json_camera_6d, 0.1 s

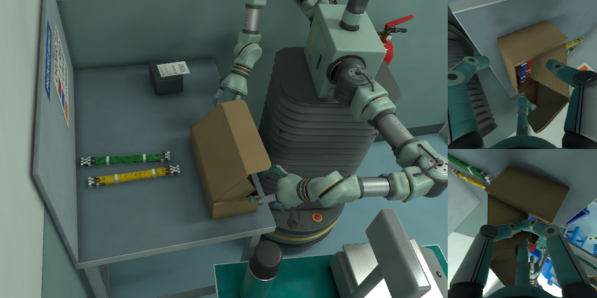R -2 -110 1357, -36 93 5, 93 35 7, 2, tips 0 -8 144, 7 1 145, -11 8 149. L 117 127 1164, -63 11 77, -71 32 -63, 100, tips 0 52 147, 56 -33 144, -49 -28 146. Base. Camera 1077, 9 -64 -76
{"right": {"position": [-0.002, -0.110, 1.357], "rotation": [-0.047, -0.069, 0.997, 0.933, 0.353, 0.068], "gripper": 0.002, "thumb": [0.000, -0.008, 0.144], "index": [0.007, 0.001, 0.145], "middle": [-0.011, 0.008, 0.149]}, "left": {"position": [0.117, 0.127, 1.164], "rotation": [0.314, 0.942, 0.117, -0.713, 0.316, -0.626], "gripper": 0.100, "thumb": [0.000, 0.052, 0.147], "index": [0.056, -0.033, 0.144], "middle": [-0.049, -0.028, 0.146]}, "base": [0.000, 0.000, 0.000]}

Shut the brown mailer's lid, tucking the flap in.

{"right": {"position": [-0.002, -0.109, 1.358], "rotation": [-0.050, -0.068, 0.996, 0.936, 0.345, 0.070], "gripper": 0.000, "thumb": [0.000, 0.001, 0.140], "index": [-0.009, -0.005, 0.136], "middle": [0.009, -0.006, 0.135]}, "left": {"position": [0.149, 0.132, 1.114], "rotation": [0.450, 0.886, -0.110, -0.724, 0.290, -0.625], "gripper": 0.090, "thumb": [0.000, 0.052, 0.147], "index": [0.046, -0.027, 0.146], "middle": [-0.045, -0.026, 0.147]}, "base": [0.000, 0.000, 0.000]}
